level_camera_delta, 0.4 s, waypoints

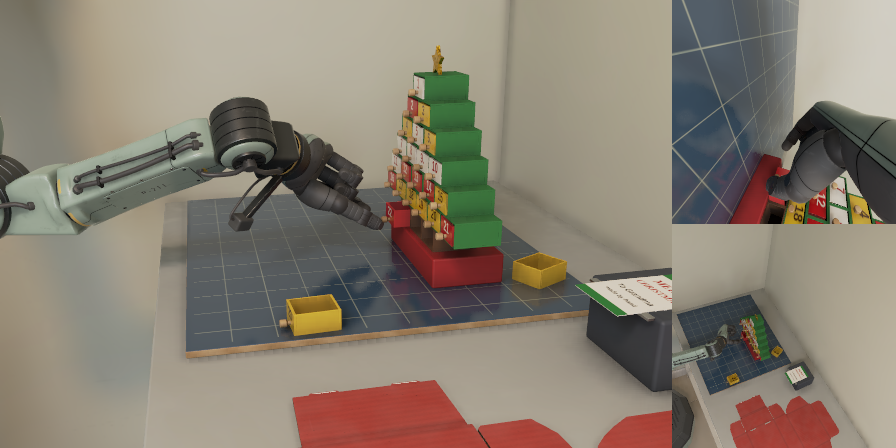R 38 300 967, 80 57 16, -20 0 98, 30, tips 20 22 149, 19 90 150, 8 53 88, -13 48 79. Base. Camera 363, 0 31 95, 100 1 0

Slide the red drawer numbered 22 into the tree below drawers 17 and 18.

R512501520501499499499t499500500i500500500m500499502r500500501 B499500500
